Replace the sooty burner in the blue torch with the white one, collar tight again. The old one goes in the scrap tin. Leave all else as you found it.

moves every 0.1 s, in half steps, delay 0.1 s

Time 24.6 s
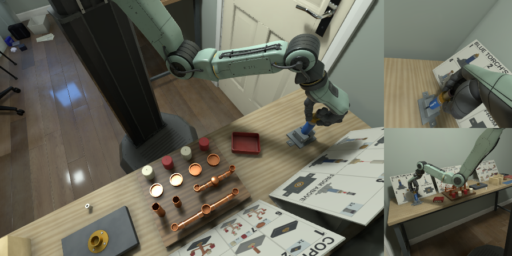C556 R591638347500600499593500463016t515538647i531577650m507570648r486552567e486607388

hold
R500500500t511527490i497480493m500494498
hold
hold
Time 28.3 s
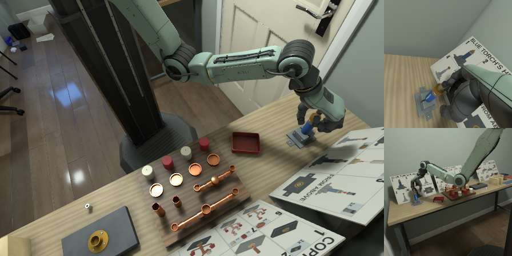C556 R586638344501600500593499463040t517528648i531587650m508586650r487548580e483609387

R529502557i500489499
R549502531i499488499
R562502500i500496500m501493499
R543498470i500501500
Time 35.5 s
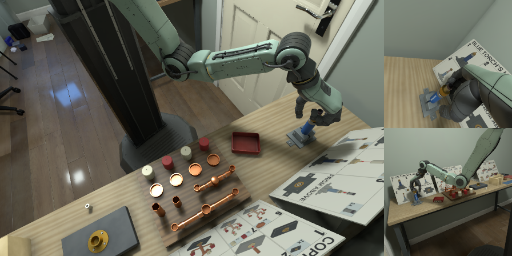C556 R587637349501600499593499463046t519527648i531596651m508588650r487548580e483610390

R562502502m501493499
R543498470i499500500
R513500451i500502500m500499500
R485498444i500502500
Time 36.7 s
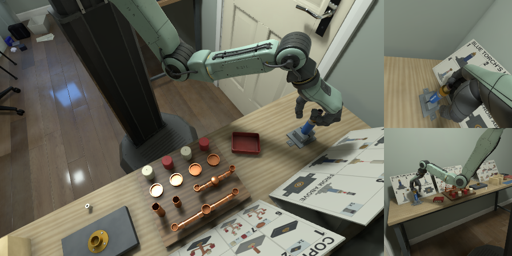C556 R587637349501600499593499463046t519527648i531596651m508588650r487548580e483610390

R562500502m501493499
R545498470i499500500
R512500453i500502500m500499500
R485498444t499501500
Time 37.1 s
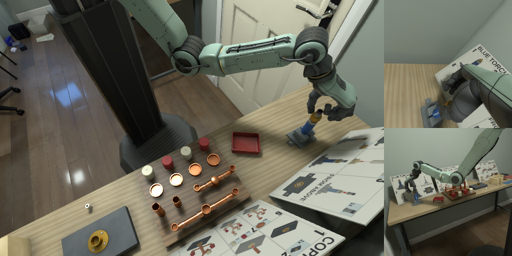C556 R597637351499600500593501464040t520525648i531584650m508586650r487548580e491604388

R469500443t493505500
R451498465t490511499
R440502502t497507499m500501500
R459500534t500501500
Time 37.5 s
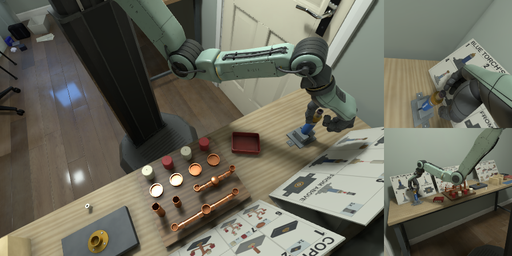C556 R591637341500600500593500463041t519526649i531586650m508586650r487548580e487605385

R489498553t502499500
R523500554
R538504548i500489499
R529492513i499490499
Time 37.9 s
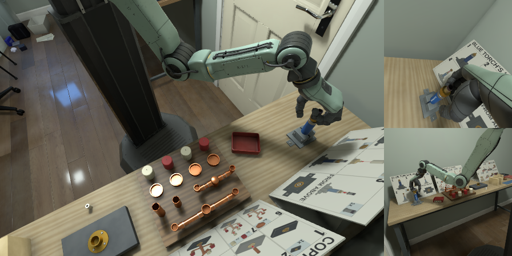C556 R588637349501600500593499463045t519527648i531593650m508588650r487548580e484609389

R512484481i500498500m500496500
R502476474i500501500m500498500
R501478488
R502482498
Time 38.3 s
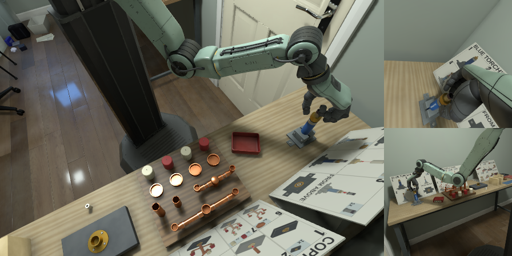C556 R591634349500600500593500464039t519527648i531585650m508586650r487548580e488606388

R500490502
R500496502
hold
hold
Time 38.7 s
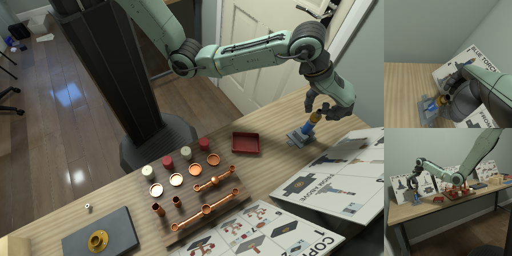C556 R592631349500600500593500464040t519527648i531586650m508586650r487548580e489606387

Rt500503500i500497500m500497500
R500500500500498500500t500504500i500496500m500495500
Rt500504500i500496500m500495500
R500500500500502500500t500504500i500496500m500495500
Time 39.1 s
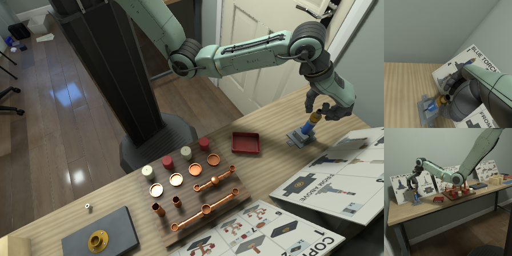C556 R592631349500600500593500464035t520529648i531583650m508583650r487548580e489606387

Rt500503500i500496500m500495500
Rt500503500i500496500m500495500
Rt500503500i500496500m500495500
Rt500504500i500496500m500495500
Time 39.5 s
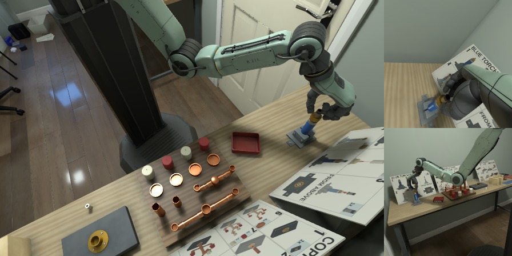C556 R592631349500600500593500463025t520533648i531578650m508576650r487548580e489606387

Rt500504500i500496500m500495500
Rt500504500i500496500m500495500
Rt500504500i500495500m500495500
Rt499504500i500495500m500495500
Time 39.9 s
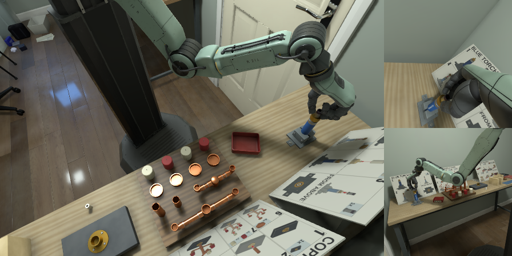C556 R592631349500600500593500463015t520538648i531573650m508570650r487548580e489606388

Rt499504500i500495500m500498500
Rt500499500i500495500m500500499
Rt500503499i500499499m500497498
Rt501508498i499498499m500495498r500500498
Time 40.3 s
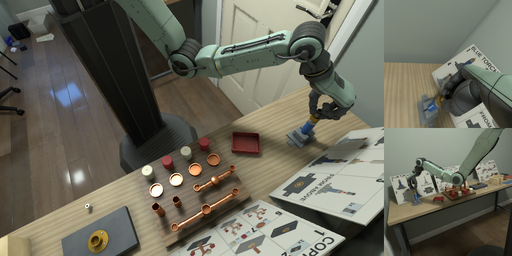C556 R592631349500600500593500463009t519539649i531568650m508568650r487548580e489606387

R500498500t501511497i499498498m500495498r500500496
R500494500i499497499
R500486500i499496499r500500496
R500480500i499495499r500500497
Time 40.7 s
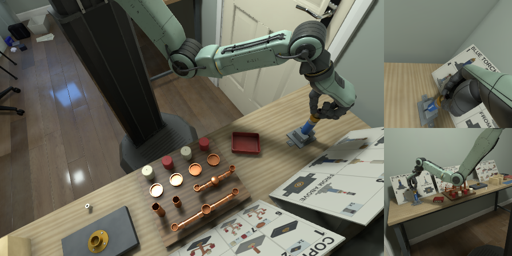C556 R592631349500600500593500463007t520541648i531569650m508566650r487548576e489606387

R500468500t500508498m499495498r500500497
R500454500r500501497
R506434505
R517424514t501510497i499495498r500501497
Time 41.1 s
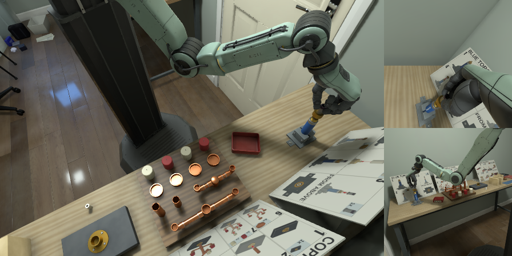C556 R592624349500600500593500463007t520541648i531568650m508566649r487549572e491604387

R543438532t501511497i499494498r500501497
R568462550t501512496m500495498
R579486559r500501498
R581508560i498493497r500502499
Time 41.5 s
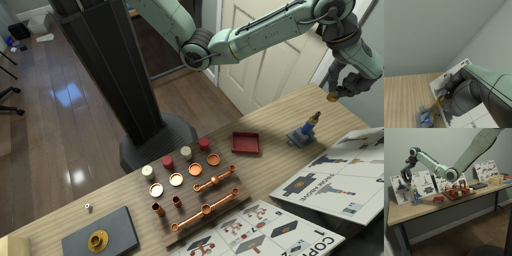C556 R600611355500600500593500463006t520541648i531568650m508566650r487550569e501596387

R569540553
R554566541
R532588525
R515600511
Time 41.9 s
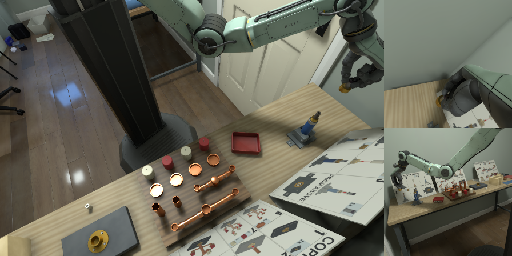C556 R616619367499600500593501463006t520541648i530569650m508565650r487552567e508590393

R502608502
R498606498
R498602498
R498594498
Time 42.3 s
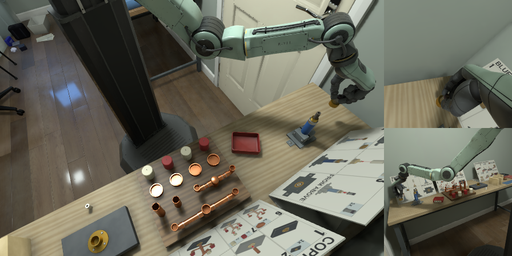C556 R618641369499600500593501464006t520541648i530569650m508565650r487552567e506593395

R496576500
R496556498
R498536498
R498522498
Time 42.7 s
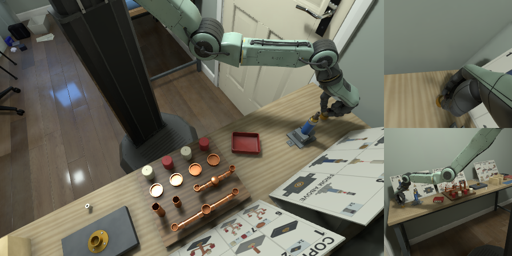C556 R618658369499600500593501464006t520541648i530569650m508565650r487552567e505594395

R500514500
R500514500
Rt500511497
hold
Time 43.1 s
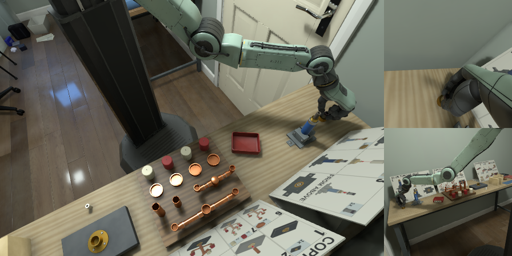C556 R618662369500600500593500464006t520541648i530569650m508565650r487552567e505594395

hold
R498500500t500509498i499495499m500497499
R500500500500498500500t500503499i500498499m500499499
Rt500499500i500500499m500500499
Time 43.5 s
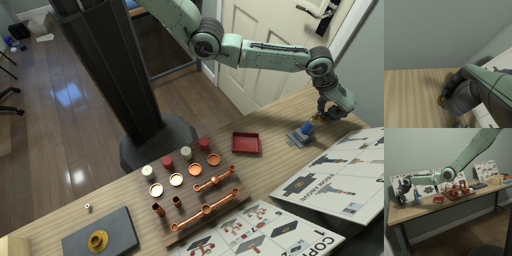C556 R618662368500600500593500464007t519541648i530569650m508566650r487552567e505594395

R500500500500502500500i500501500m500501500
hold
R500498500t500500499i500501500m500501500
R500490500t500497500i500503500m500503500
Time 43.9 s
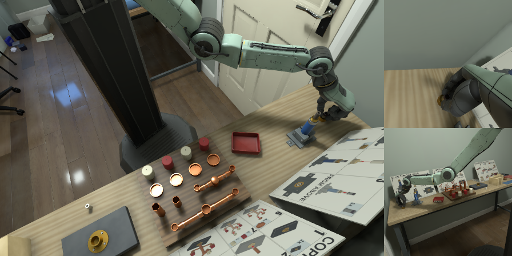C556 R618663369500600500593500463010t519539648i531570650m508567650r487552567e505594395

R500476500t500493500i500508500m500510500r500498503
R498460500m500510500r500497507
R498446498t500497500i500504500r500497508
R494428495t500501500r500499507
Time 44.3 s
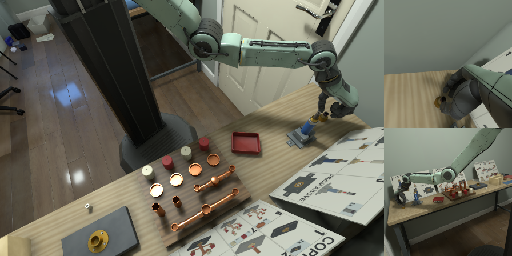C556 R618656368500600500593500463025t519533648i531578650m508577650r487549573e504595395

R487416491r500500505
R472414479r500500503
R457420468
R442436458
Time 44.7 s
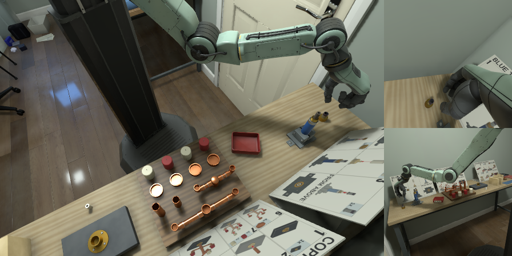C556 R613638365501600500593499463024t519535648i531578650m508578650r487549579e502597394

R430452449r500500501
R425462445
R427472445
R442502458
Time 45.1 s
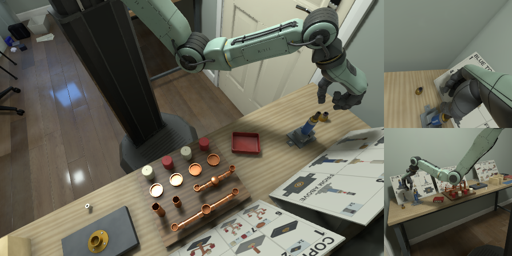C556 R598627354501600500593499463024t519535648i531578650m508578650r487549580e494602390

R462530472
R481538486
R496532496
R500518500
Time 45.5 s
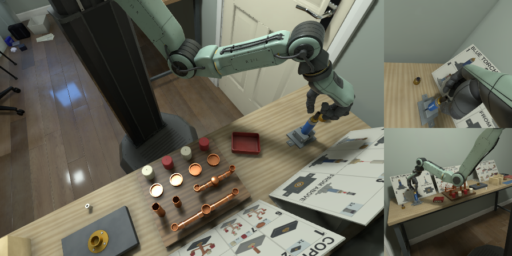C556 R591632349500600500593500463024t519535648i531578650m508578650r487549580e488606388

hold
hold
R500500500500498500500t500502500i500497500m500497500
Rt500504500i500495500m500495500
Ri500495500
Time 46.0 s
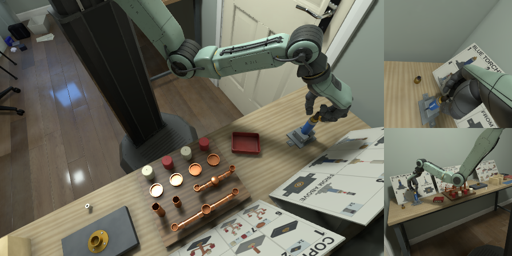C556 R591633349500600500593500464023t519535648i531577650m508577650r487549580e488606388

Rt500503500i500495500m500495500
R498500500500502500500t500503500i500495500m500495500
Rt500503500i500495500m500495500
R500500500t500503500i500495500m500495500
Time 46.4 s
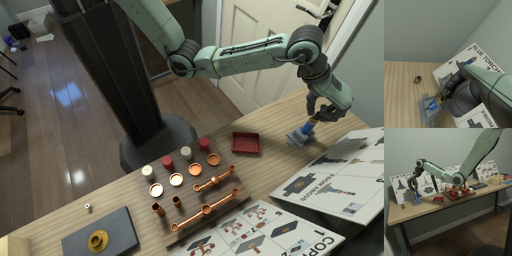C556 R591633349500600500593500463012t520539648i531570650m508571650r487549580e488606388

Rt500504500i500494500m500495500
Ri500500499m501500500
Rt500499500i499499499m500499499
R500498500t500503499i499496499m500498499r500500499
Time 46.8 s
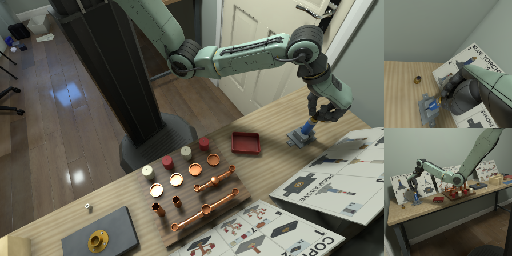C556 R591633349500600500593500463004t520543649i531566650m508566650r487549580e488606388

R500496500t500507498i499494499m500495498r500500496
R500490500t501510497i499493498m500495498
R498482500r500500496
R492470499m499495498r500500497
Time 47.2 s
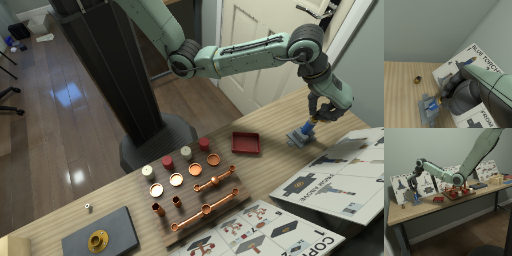C556 R591633349500600500593500463002t520544648i531565650m508565649r487549577e488606388

R480466498500498500500r500500497
R454486496500494500500r500501497
R428514491500494500500r500501497
R415528490502492500500
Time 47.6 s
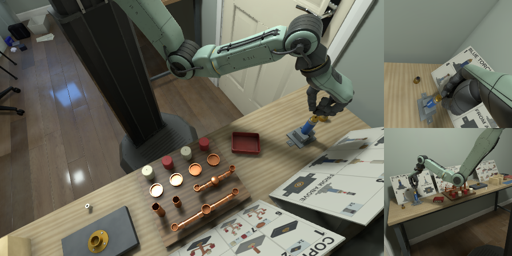C556 R586627348500600500594500465001t520544648i531565650m507564649r487549573e486608387

R409532490502492502500r500501497
R407534489500492502500
R409536490500492502500
R407536489502492502500r500501498
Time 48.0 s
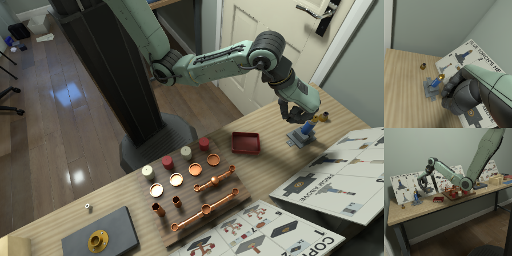C556 R566634346501600500596499471000t520545648i531565650m507563649r487550569e470616390

R407536489502490502500
R409538490500490500500
R417540490500492500500
R436548492
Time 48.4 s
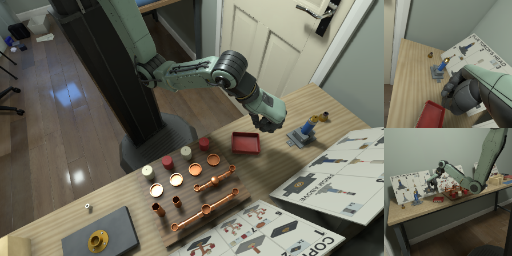C556 R546642343501600500597499477000t520545648i531565650m507563649r487551567e454622395

R460554494500498502500
R480546496500498502500
R492532499
R498516500500500502500
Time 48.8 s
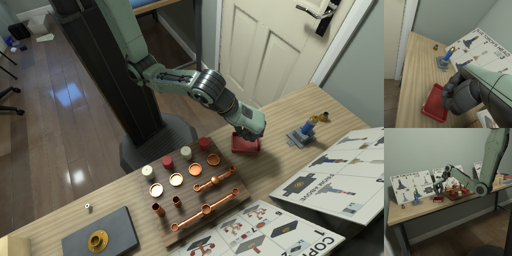C556 R536652342501600500598499480000t520545648i531565650m507563649r487551567e446624400

hold
hold
R508512499
R514526495
